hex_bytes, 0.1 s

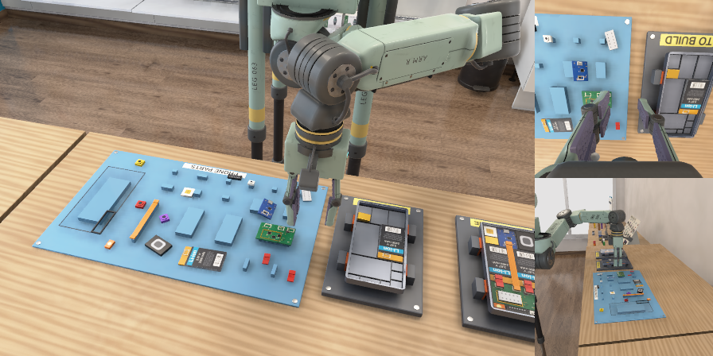R 69 503 498, 0 100 0, 97 0 -23, 45. Camera 1433, 0 66 75, 100 0 0

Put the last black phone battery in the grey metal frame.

7796F57FE8008008005C4
